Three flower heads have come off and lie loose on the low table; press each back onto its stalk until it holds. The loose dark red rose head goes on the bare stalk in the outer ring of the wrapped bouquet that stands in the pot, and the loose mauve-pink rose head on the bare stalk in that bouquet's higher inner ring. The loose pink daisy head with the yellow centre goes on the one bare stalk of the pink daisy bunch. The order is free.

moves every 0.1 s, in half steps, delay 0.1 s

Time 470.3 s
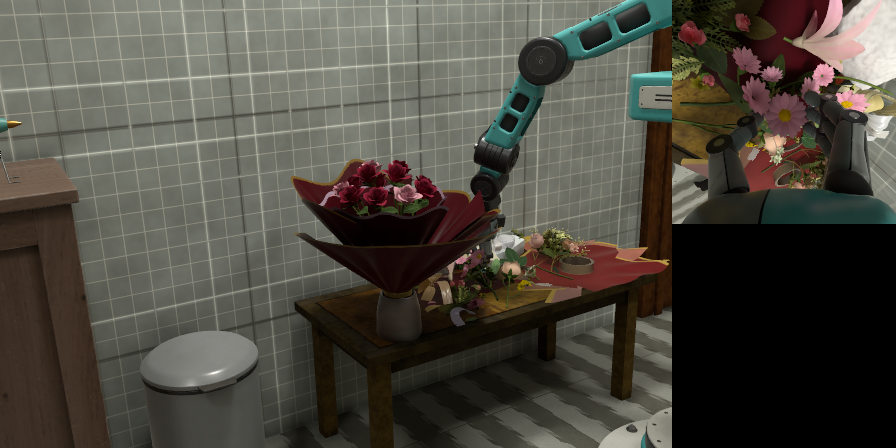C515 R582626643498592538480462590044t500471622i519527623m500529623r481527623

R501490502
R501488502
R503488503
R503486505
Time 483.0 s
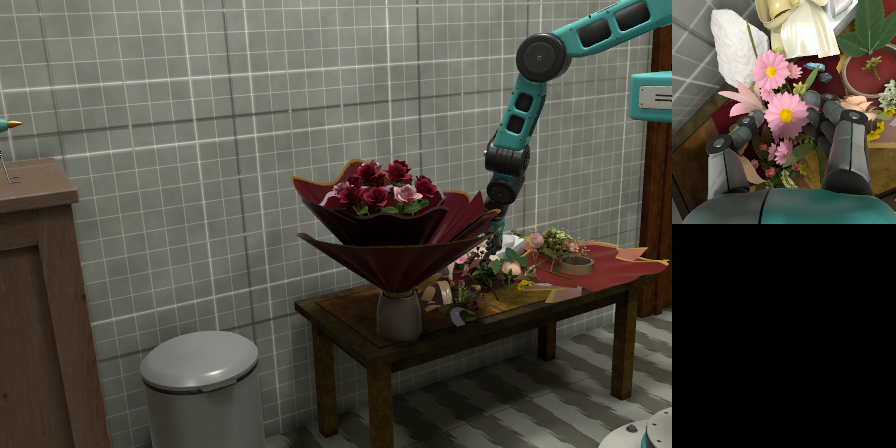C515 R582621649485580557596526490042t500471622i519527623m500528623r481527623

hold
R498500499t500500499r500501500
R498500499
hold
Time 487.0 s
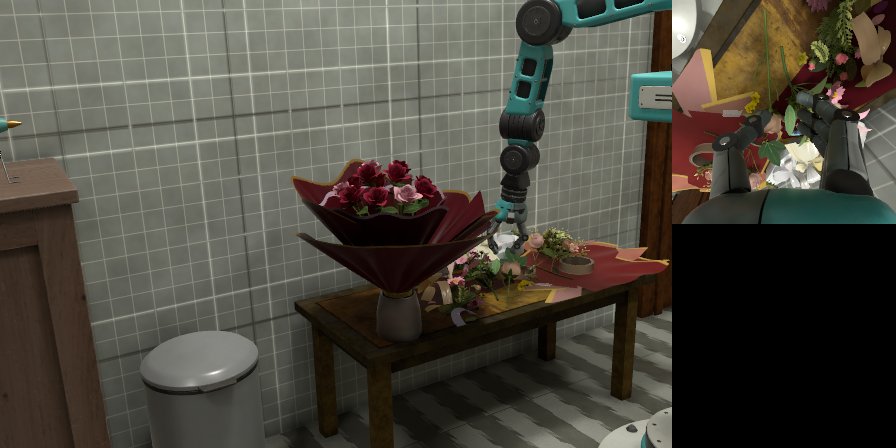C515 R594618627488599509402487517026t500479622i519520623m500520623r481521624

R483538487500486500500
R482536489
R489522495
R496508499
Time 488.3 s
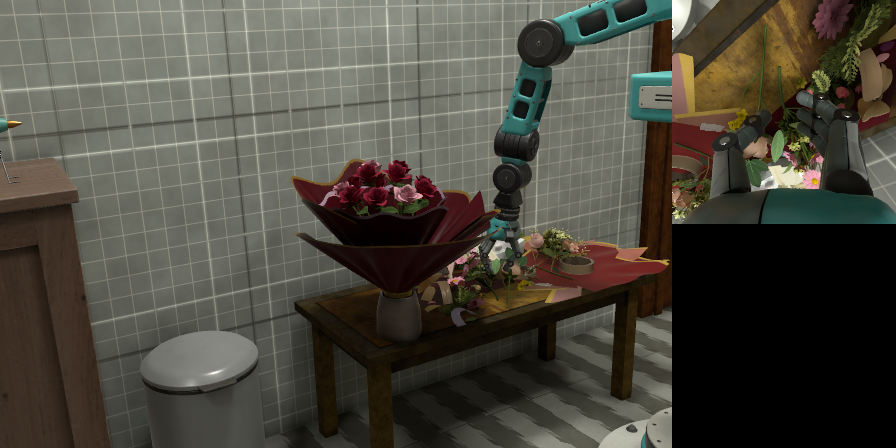C515 R589628624488599508401488505026t500479622i519520623m500520623r481521624

R497532497496502491500t500507498i500496499m500497499r500495499
R499536498495502490500t500501500i500499500m500499500r500498500
R498536499496502493500t500501500i500499500r500499500
R498534499497500495500t500508497i500496499m500496499r500495498
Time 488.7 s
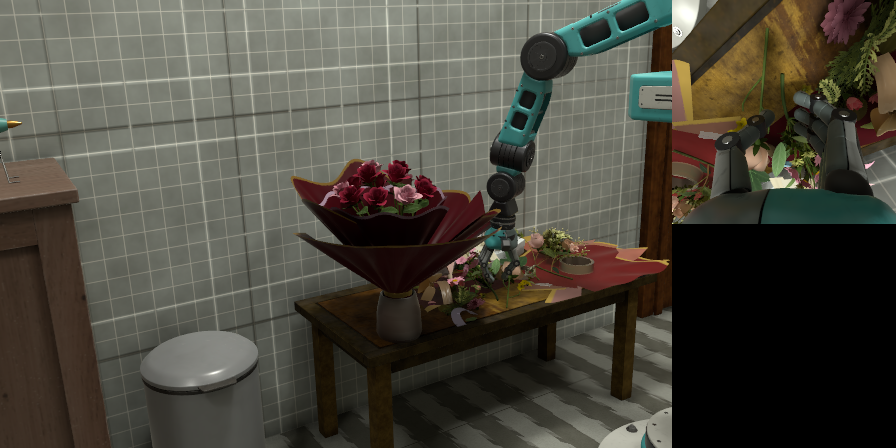C515 R589634623494600505400494506019t500483621i519517623m500517623r481517623

R498530499t500500501i500499500m500499500r500499499
R498524499t500502500i500499500r500498500
R500514500t500497502m500500501r500502501
Rt500498501r500501501
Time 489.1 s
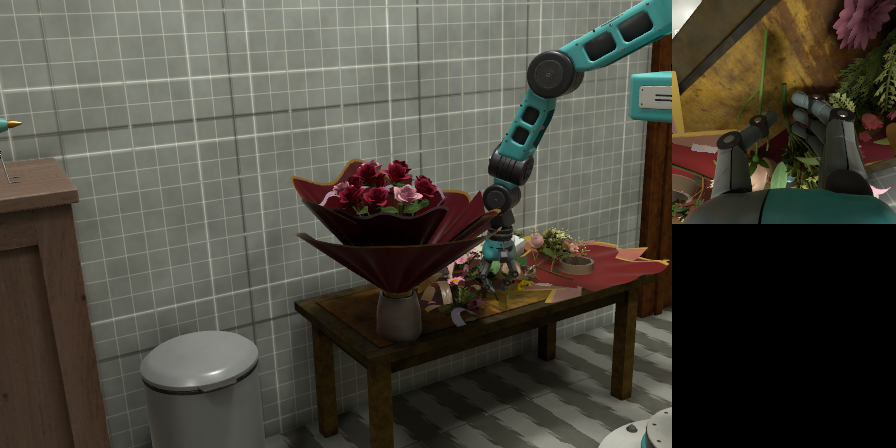C515 R588641623497600503400497506016t500485621i519515623m500516623r481514622

R500502500
hold
R500500500
hold
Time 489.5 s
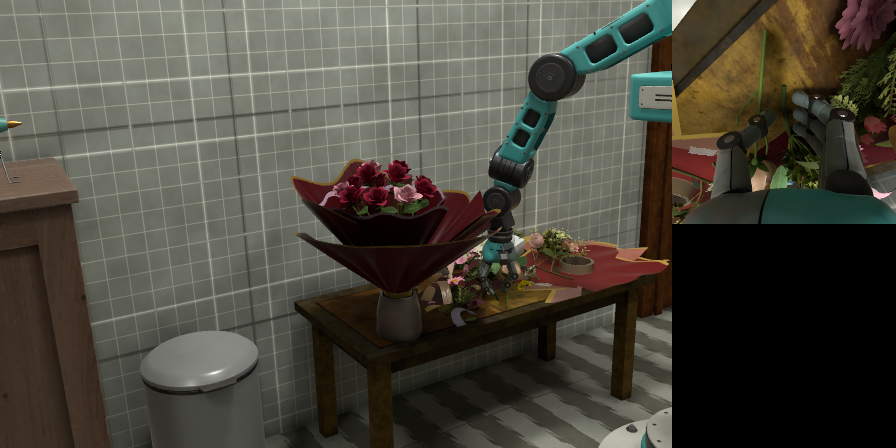C515 R588642623497600504400496506018t500483622i519516623m500516623r481516623

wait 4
R500506500
R500512500
R500512500
R500508500
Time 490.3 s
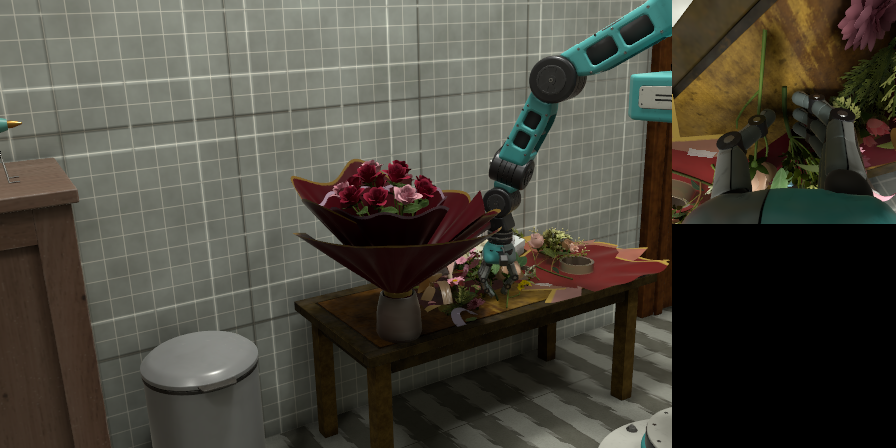C515 R588643623497600504400496506018t500483622i519516623m500516623r481516623

R500504500
hold
hold
Rt500504500i500497500m500496500r500496500
Rt500505500i500496500m500495500r500495500
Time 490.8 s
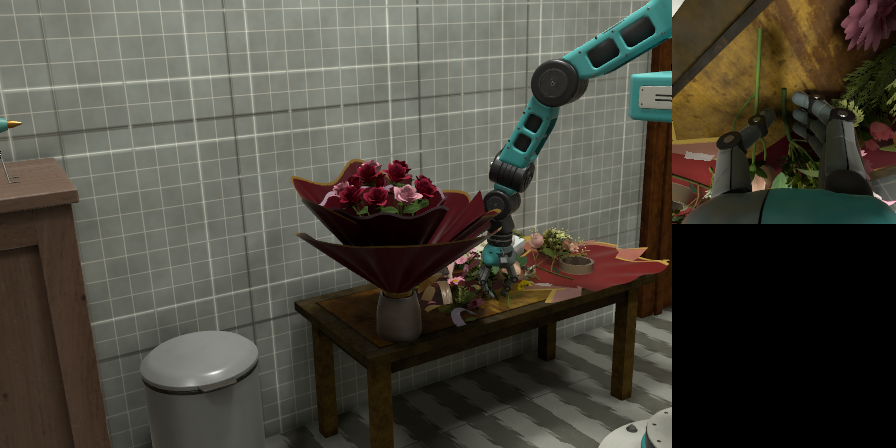C515 R588644623497600504400496506018t500483622i519515623m500516623r481515623

Rt500506500i500496500m500495500r500495500
Rt500506500i500496500m500494500r500494500
Rt500506500i500496500m500494500r500495500
Rt500506500i500496500m500494500r500494500
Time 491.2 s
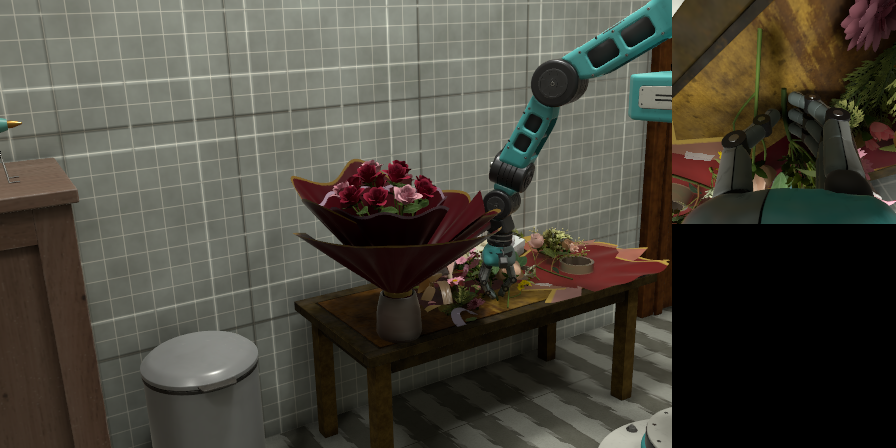C515 R588644623497600504400496506006t500489622i519511623m500510623r481510623

Rt500506500i500496501m500494500r500494500
Ri500496501
Rt500500499i500495500r500499499
R500502500t500505497i500498498m500497498r500496498
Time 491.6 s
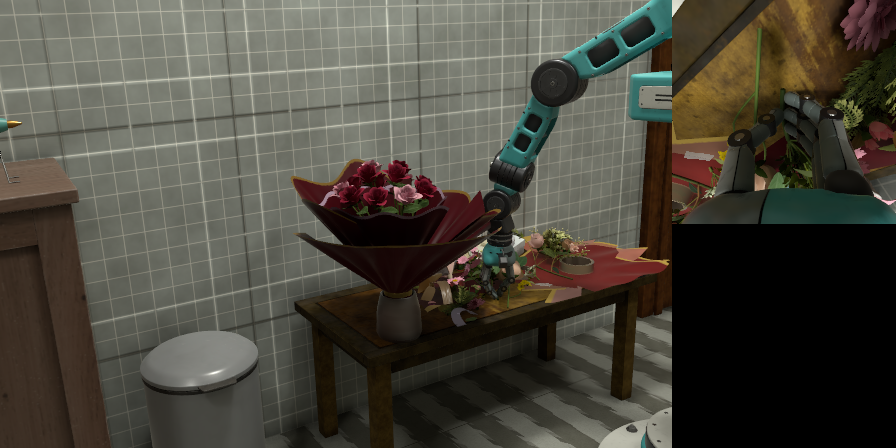C515 R588644623497600504400496506000t500493623i519507624m500505624r481506624

Rt500508496i500497498m500496498r500496498
Ri500499499
hold
Rt500505498i500498499r500496499
hold
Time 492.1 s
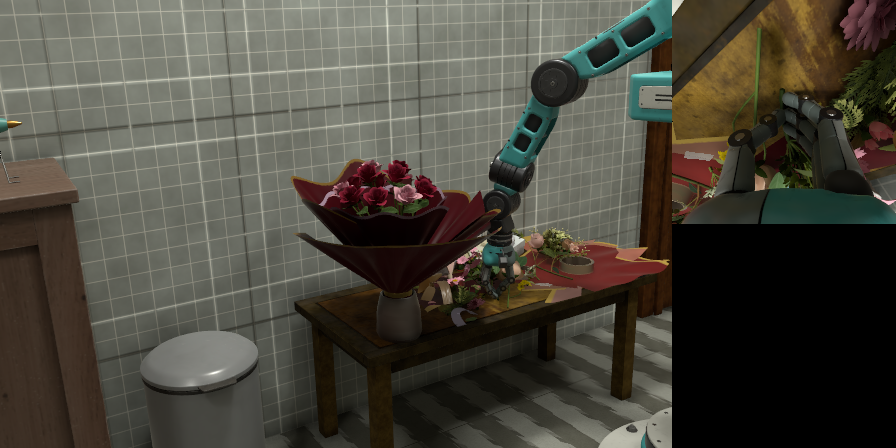C515 R588644623497600504400496506000t500496621i519506623m500505623r481504623

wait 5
Rt500503499i500499500r500498499
Rt500498500i500503500m500501499r500503499
Rt500491501i500507501m500507500r500508500
Rt500489501i500509501m500509500r500510500
Rt500488502i500507501m500508500
Rt500491501
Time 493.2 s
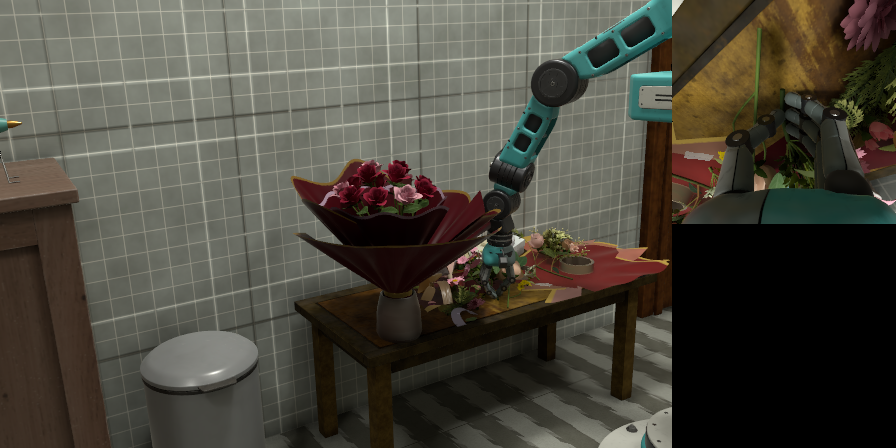C515 R588644623497600504400496506003t500492621i519510623m500509623r481509623

Rt500495500
hold
Rt500498500
hold
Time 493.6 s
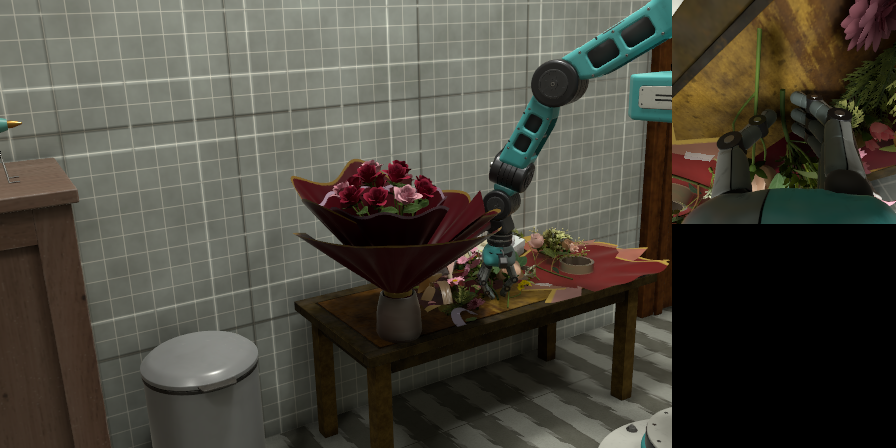C515 R588644623497600504400496506015t500484621i519514623m500514623r481514623

hold
R500500506
R500500513t500499501
R500502508t500500501
R499504502
R500506500t500501500
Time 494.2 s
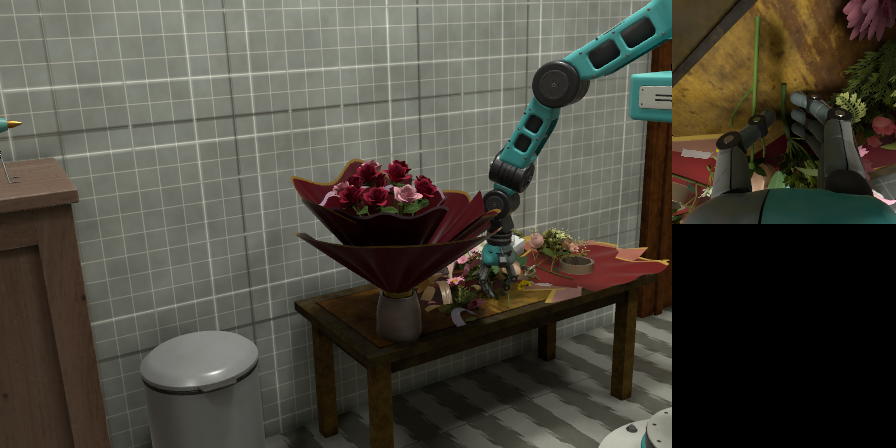C515 R588644625497600503400496506015t500483622i519514623m500514623r481514623

hold
Rt500501500
hold
hold
Rt500501500
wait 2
Rt500502501
R500504500
R498492499
R499478498
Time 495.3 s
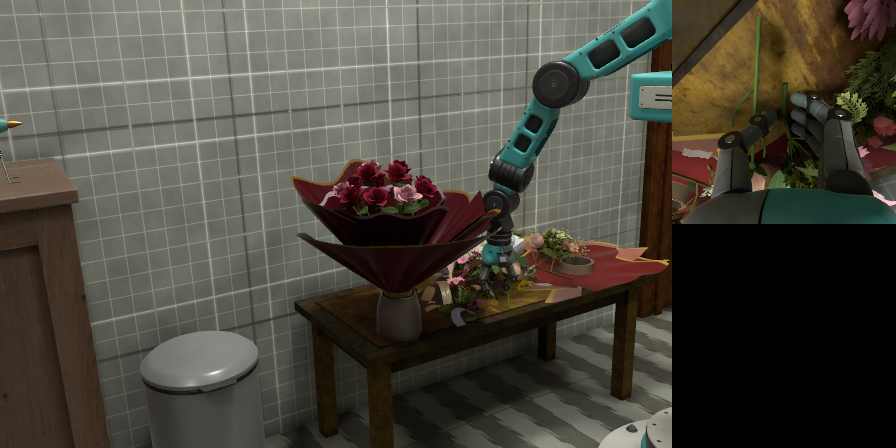C515 R589644625497600503400497506014t500485622i519514623m500514623r481514623

R498454493t500500499
R499434489
R499432489
R499444489t500499500
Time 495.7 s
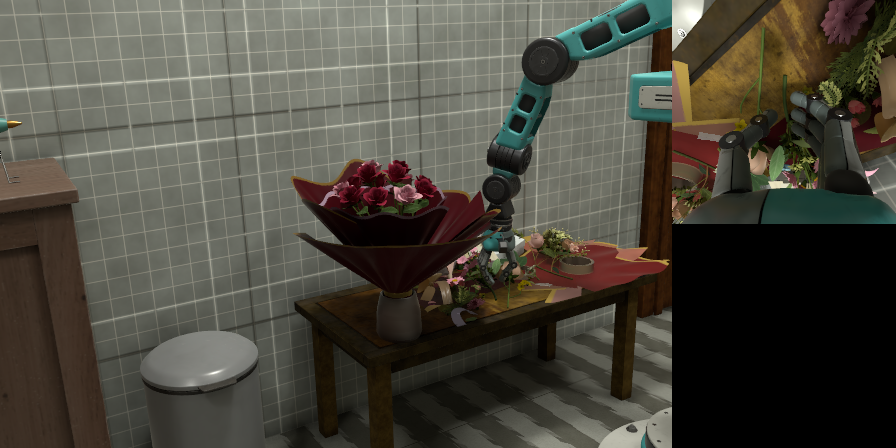C515 R588633623496600504400496506013t500486622i519514623m500514623r481514623

R500466494
hold
hold
hold
R500500500
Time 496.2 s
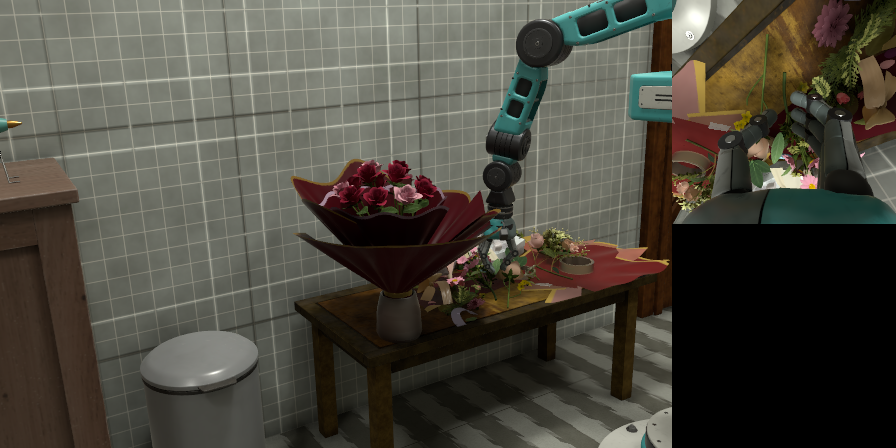C515 R588627622497600504400496506014t500485622i519514623m500514623r481514623

Rt500494502i500509502m500506502r500509503
Rt500479505i500526505m500521504r500528504
Rt500463504i500557495m500537503r500549498
Rt500457499i500562485m500542498r500558488
Ri500543486m500532496
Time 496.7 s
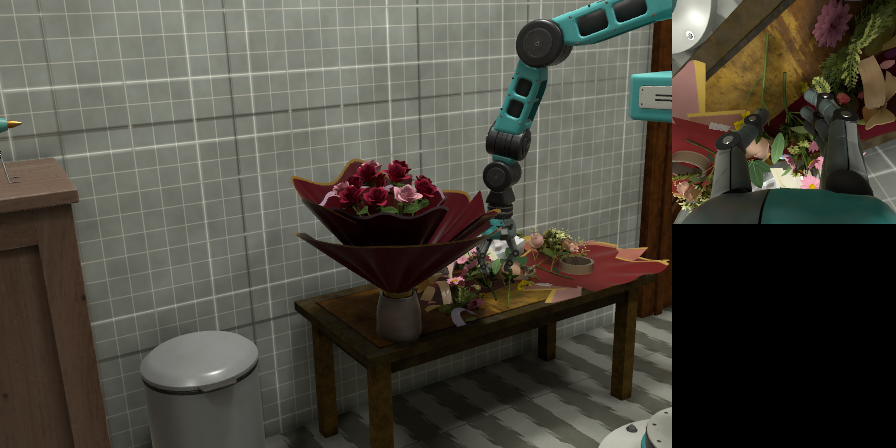C515 R588627622497600504400496506045t500471626i519537628m500530627r481536628

hold
Rt500489496i500510492r500511493
Rr500508494
Rt500497498i500506495m500500499r500507494
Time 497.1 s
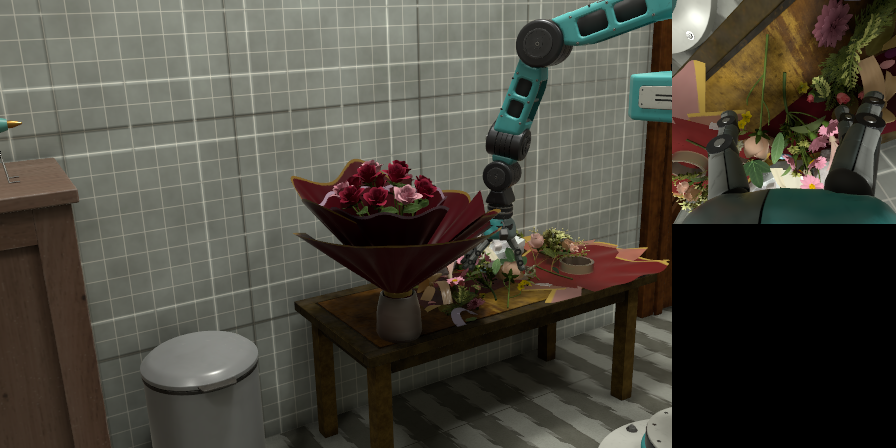C515 R588627622497600504400496506106t500440623i519581613m500561624r481579614

Rt500502499m500496500
Rt500507500m500492500
Rt500510500m500490500
Rt500511500m500489500
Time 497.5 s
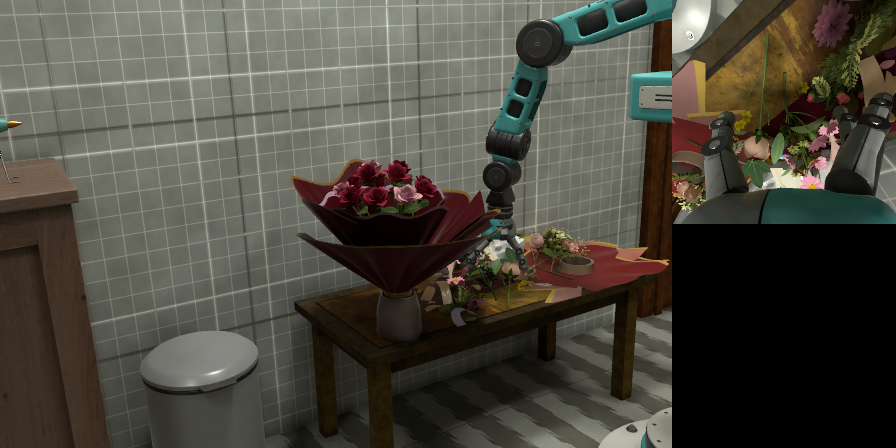C515 R588627622497600504400496506103t500440622i519585609m500558624r481584610

Rt500509499m500489499
Rt500507499m500489497
Rt500506499m500489493
Rt500506499m500489490
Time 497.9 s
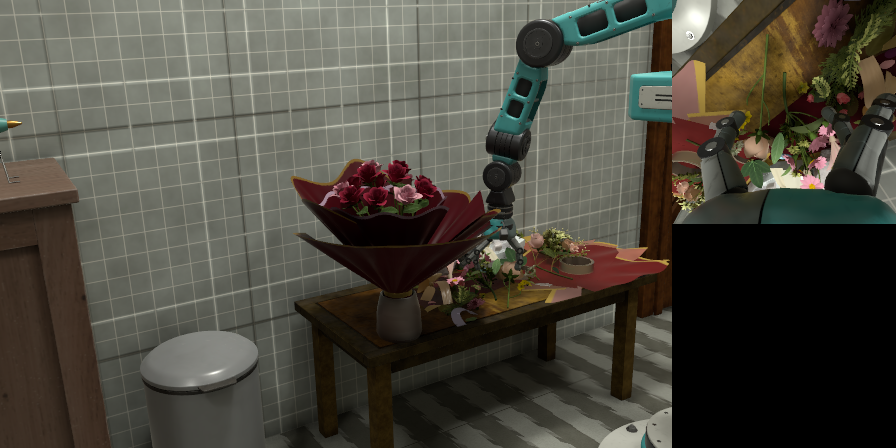C515 R588627622497600504400496506078t500451622i519586608m500544623r481584611

Rt500507496m500490488
Rt500508493m500490491
Rt500509491m500490495
Rt500509489m500490498
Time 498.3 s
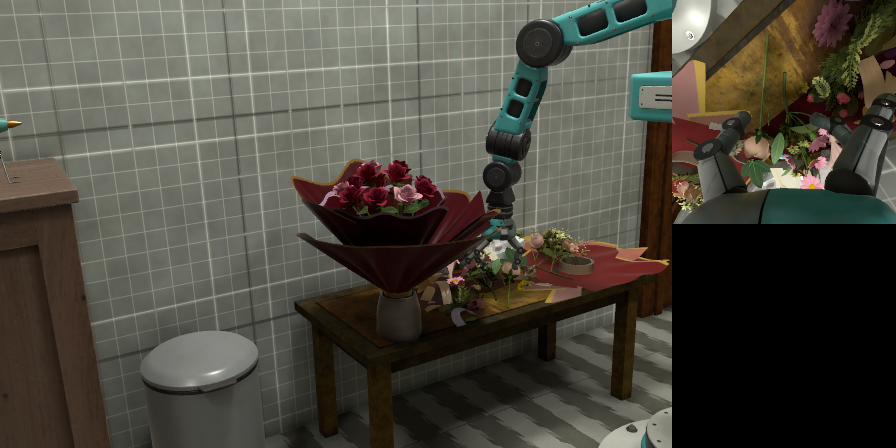C515 R588627622497600504400496506057t500458619i519586608m500531611r481584611

Rt500510491m500489500
Rt500508494m500490500
Rt500507497m500495500
Rt500506500m500496500
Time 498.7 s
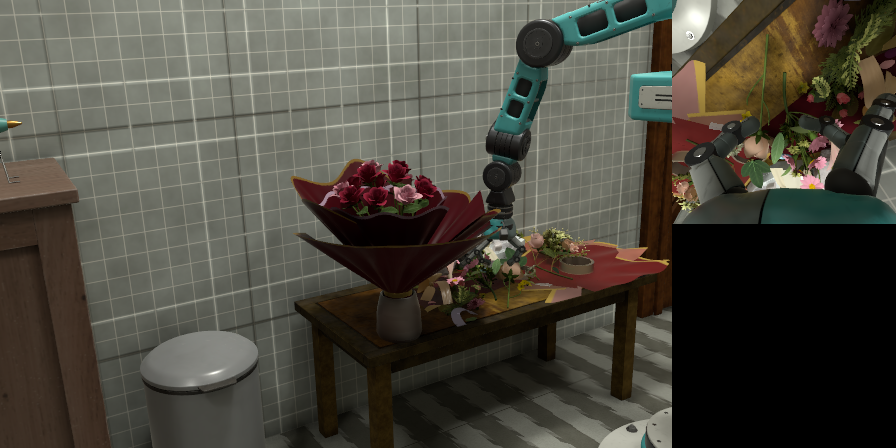C515 R588627622497600504400496506035t500470608i519586608m500519609r481584610

Rt500506501
Rt500507501
hold
Rt500505500
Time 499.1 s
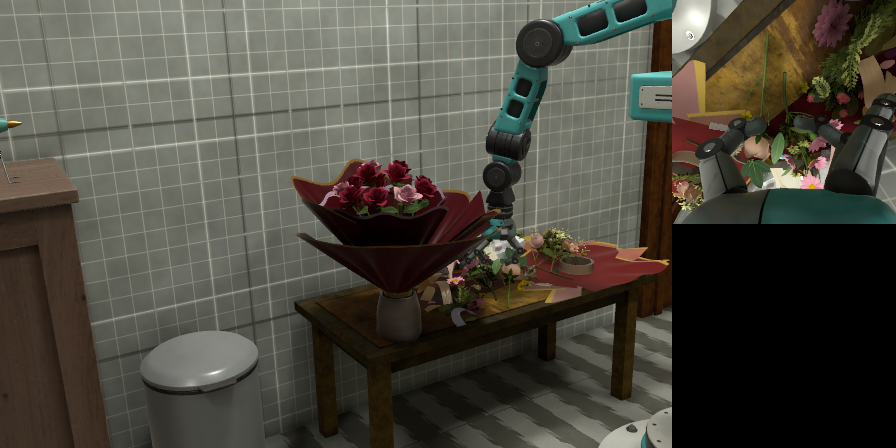C515 R588627622497600504400496506025t500476608i519586608m500516609r481584610

Rt500504499
Rt500504499
Rt500500499m500498499
Rt500503498i500498501m500493497r500500499
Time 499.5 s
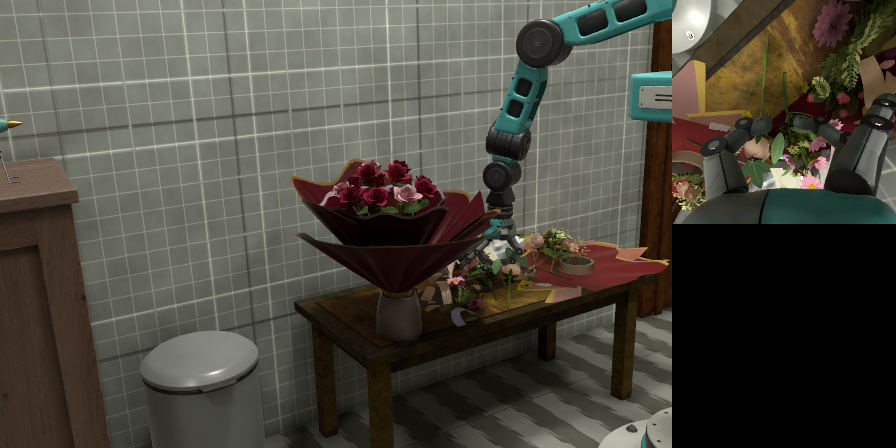C515 R588627622497600504400496506019t500481608i519586608m500515609r481584610

Rt500502500i500499500m500499500r500502498
Rt500502499m500498499r500502498
Rt500501501i500502499m500504502
Ri500501500m500503501
Rr500503497
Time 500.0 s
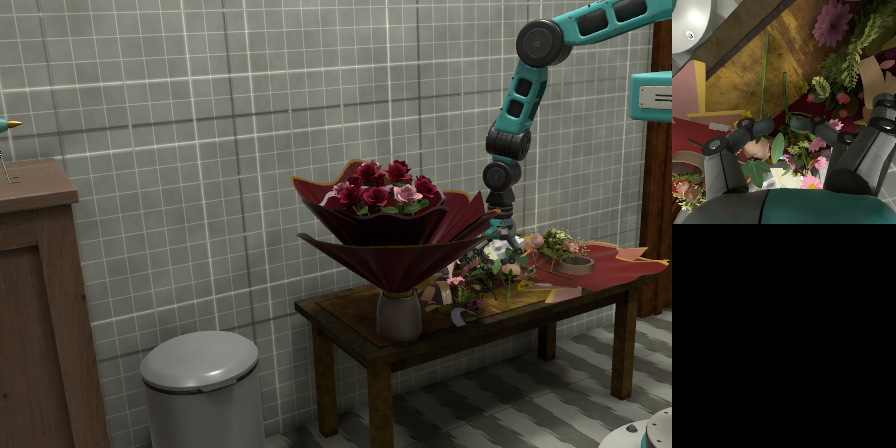C515 R588627622497600504400496506015t500483607i519585609m500512608r481583611

Ri500500501
hold
hold
Ri500501499
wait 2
Rr500502498
Rt500497504i500499500m500504504r500499500
Rt500485512i500493505m500516512r500494504
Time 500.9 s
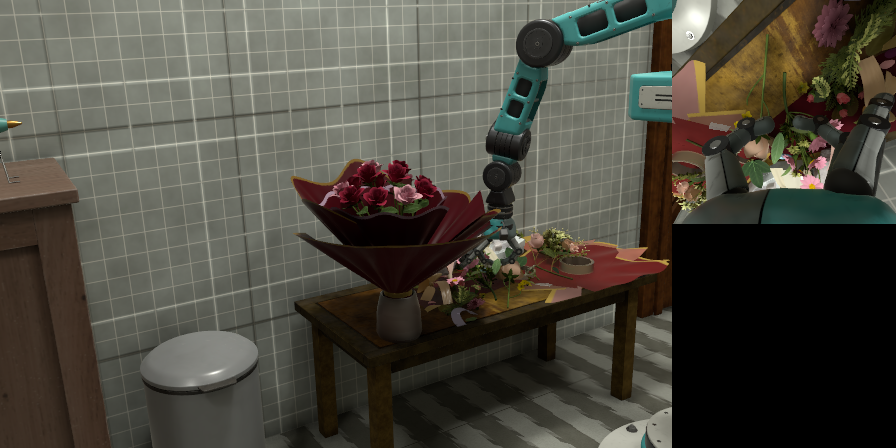C515 R588627622497600504400496506017t500483608i519585610m500515609r481583611

Rt500468516i500485510m500534515r500488508
Rt500460512i500486509m500538511r500484509
Rt500465504i500486507m500533503r500488506
Rt500477498i500492503r500494502
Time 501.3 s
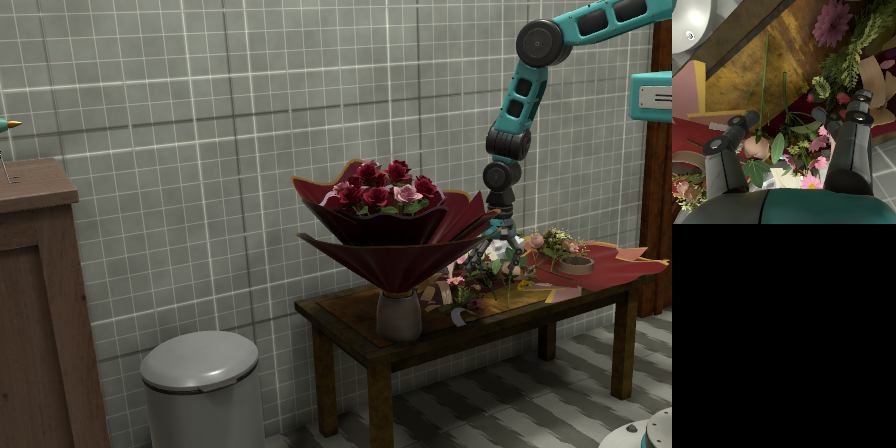C515 R588627622497600504400496506069t500459624i519570620m500543625r481569621

Ri500497500m500510498r500500499
Ri500501498m500504499r500502498
Rt500499499i500502497m500500499r500502497
Rt500503499i500499497m500495500r500499497
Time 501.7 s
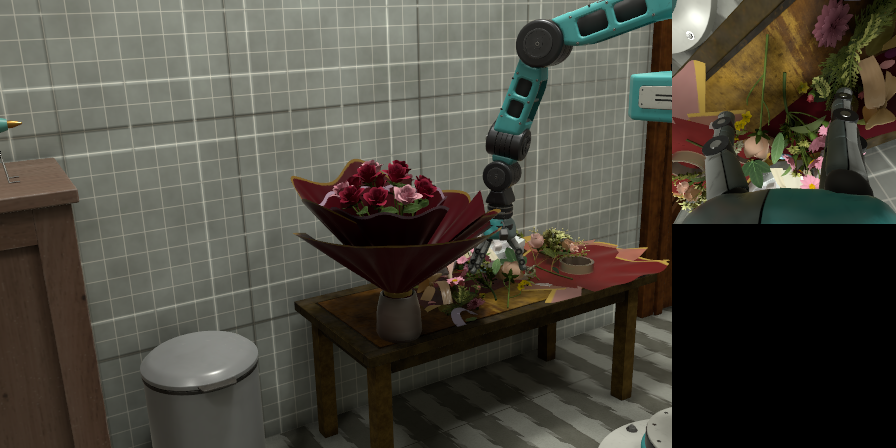C515 R588627622497600504400496506106t500438622i519559626m500562623r481559626

Rt500507500i500495497m500491500r500495497
Rt500510500i500493498m500490500r500492498
Rt500511500i500491499m500489500r500491499
Rt500509500i500490500m500489500r500490500
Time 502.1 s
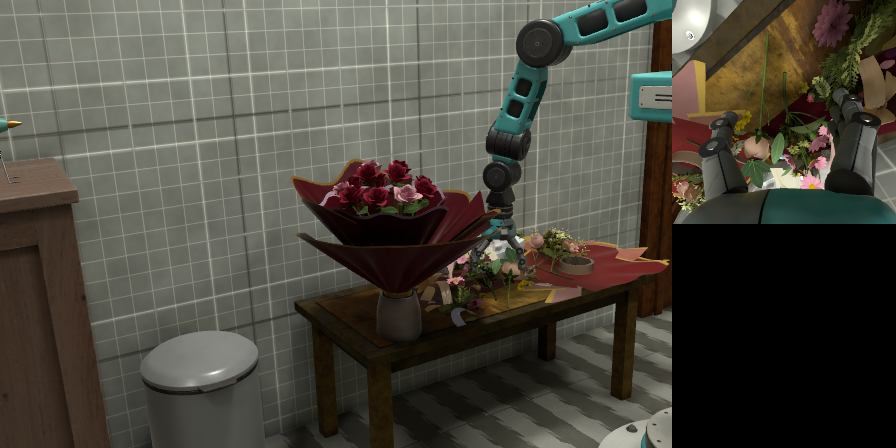C515 R588627622497600504400496506096t500443622i519554624m500554623r481554624

Rt500507500i500489500m500489500r500490500
Rt500506500i500489500m500488500r500489500
Rt500506500i500489500m500488500r500489500
Rt500507500i500489500m500488500r500489500
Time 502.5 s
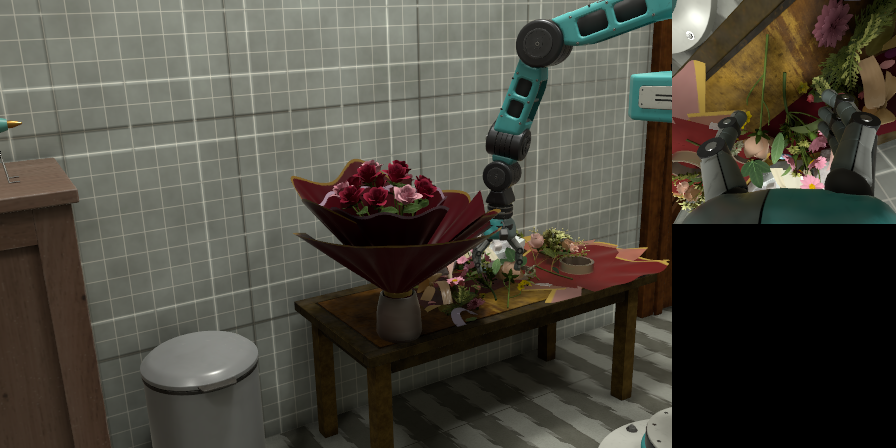C515 R588627622497600504400496506074t500452622i519542623m500541623r481543623

Rt500508500i500489500m500488500r500488500
Rt500509500i500488500m500488500r500488500
Rt500509500i500488500m500488500r500488500
Rt500510500i500488500m500488500r500488500
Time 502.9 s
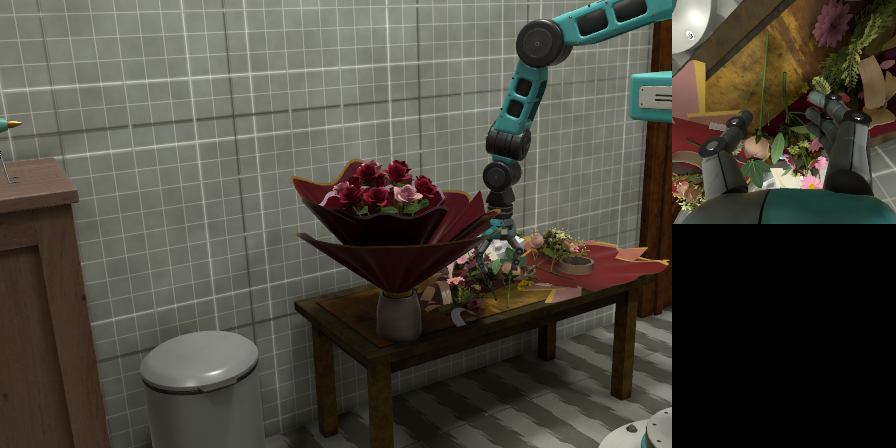C515 R588627622497600504400496506054t500459622i519530623m500528623r481530623

Rt500509500i500488500m500489500r500488500
Rt500510500i500494500m500494500r500494500
Rt500511500i500494500m500495500r500494500
Rt500512500i500496500r500496500
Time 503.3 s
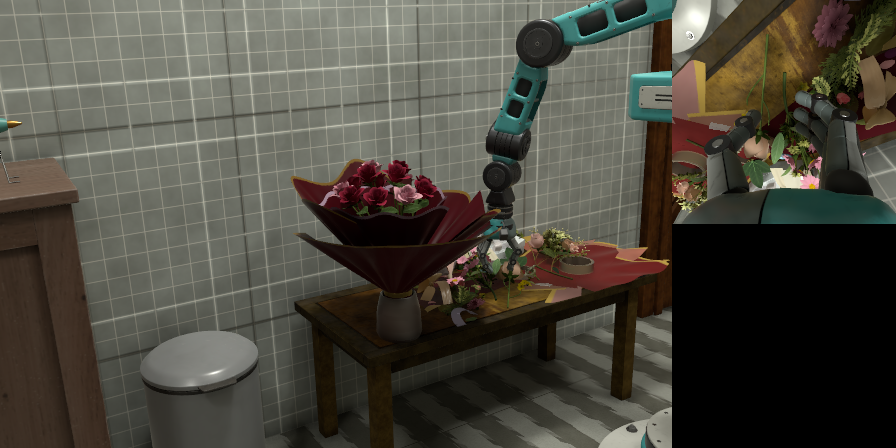C515 R588627622497600504400496506032t500469623i519518624m500516623r481517624

Rt500513499
Rt500507498i500496499m500497499r500496499
Rt500503500i500499500m500500499r500499500
Rt500503500
